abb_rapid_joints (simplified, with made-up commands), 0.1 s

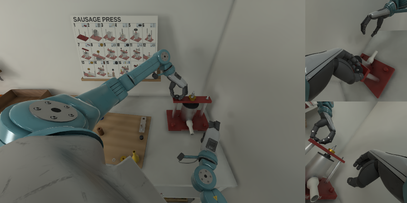R joints 24 -3 -63 81 -76 -44 99, 497 130 157, 77 34 -54, 55 6 83, 40, tips 15 19 124, 21 74 125, 4 74 125. L joints 52 43 -27 67 82 -85 -57, 539 351 195, 0 -1 -100, -47 88 0, 21, tips 16 -29 124, 24 -65 125, 6 -64 125. Torso joints 424. Base. Head 47 42. Camera 91 62 627, 50 54 -67, 74 -68 0
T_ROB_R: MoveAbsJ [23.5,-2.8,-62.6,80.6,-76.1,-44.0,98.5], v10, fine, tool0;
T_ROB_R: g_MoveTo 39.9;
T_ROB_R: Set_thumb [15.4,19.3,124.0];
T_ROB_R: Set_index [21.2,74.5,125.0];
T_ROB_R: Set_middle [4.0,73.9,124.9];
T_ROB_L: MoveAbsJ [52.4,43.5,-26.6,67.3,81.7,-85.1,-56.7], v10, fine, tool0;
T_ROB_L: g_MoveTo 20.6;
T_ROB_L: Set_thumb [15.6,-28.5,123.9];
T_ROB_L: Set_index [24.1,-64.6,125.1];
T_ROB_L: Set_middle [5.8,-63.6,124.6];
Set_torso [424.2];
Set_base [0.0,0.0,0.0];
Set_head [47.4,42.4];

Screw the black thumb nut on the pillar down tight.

T_ROB_R: g_MoveTo 40.2;
T_ROB_R: Set_thumb [15.5,19.0,124.0];
T_ROB_R: Set_middle [4.0,74.1,125.0];
T_ROB_L: MoveAbsJ [52.5,43.4,-26.6,67.3,81.6,-85.1,-56.6], v20, fine, tool0;
T_ROB_L: g_MoveTo 21.6;
T_ROB_L: Set_thumb [15.6,-27.0,123.9];
T_ROB_L: Set_index [24.1,-65.8,125.1];
T_ROB_L: Set_middle [5.7,-64.5,124.6];
Set_base [0.1,0.0,0.0];
